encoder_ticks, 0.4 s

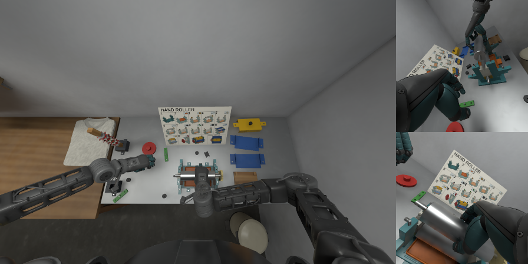R joints 32 27 -100 122 -10 -95 98, 256 -5 974, 0 1 -100, 100 0 0, 43, tips 15 18 124, 24 75 125, 7 76 126, -10 42 56. L joints 36 85 -86 125 72 -18 -27, 300 268 996, 0 0 -100, -47 88 -1, 35, tips 15 -22 124, 21 -72 126, 4 -72 125, -12 -72 121. Torso joints 585. Base. Head 0 69. Camera 216 0 1723, 36 0 -93, 0 -100 0
2412,2357,911,3431,1937,962,3168,43,15,18,124,24,75,125,7,76,126,-10,42,56,2459,3016,1069,3468,2869,1841,1746,35,15,-22,124,21,-72,126,4,-72,125,-12,-72,121,585,0,0,2048,2049,2831

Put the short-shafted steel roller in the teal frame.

2399,2342,914,3381,1940,973,3165,28,17,44,118,23,62,123,6,63,122,-10,42,57,2459,3015,1069,3467,2869,1841,1746,35,15,-22,124,21,-73,126,4,-72,125,-12,-72,121,585,0,0,2048,2049,2831
